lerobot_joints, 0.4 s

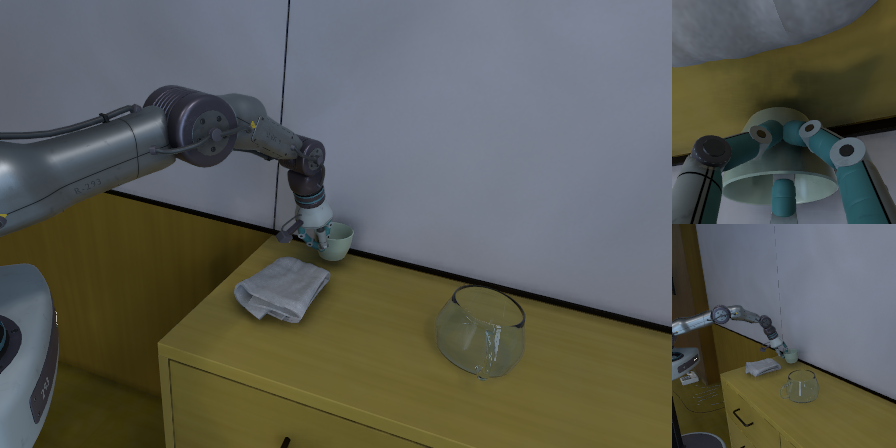R joints -24 67 48 42 -60, 599 246 795, 35 16 -92, 7 98 20, 1, tips 0 -7 122, 5 3 122, -7 4 123. Torso joints 531. Camera 229 -391 1180, 49 77 -41, 87 -48 13
{"j1.pos": -24.4, "j2.pos": 66.5, "j3.pos": 48.1, "j4.pos": 42.4, "j5.pos": -59.5, "grip.pos": 1, "thumb_x.pos": 0.0, "thumb_y.pos": -7.5, "thumb_z.pos": 122.1, "index_x.pos": 5.2, "index_y.pos": 3.0, "index_z.pos": 122.5, "middle_x.pos": -7.2, "middle_y.pos": 4.2, "middle_z.pos": 122.7, "t1.pos": 530.7}

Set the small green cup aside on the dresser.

{"j1.pos": -24.4, "j2.pos": 66.9, "j3.pos": 48.5, "j4.pos": 41.6, "j5.pos": -59.5, "grip.pos": 0, "thumb_x.pos": -1.0, "thumb_y.pos": -2.2, "thumb_z.pos": 118.9, "index_x.pos": -6.9, "index_y.pos": 3.0, "index_z.pos": 116.5, "middle_x.pos": 9.6, "middle_y.pos": -5.7, "middle_z.pos": 109.9, "t1.pos": 530.7}
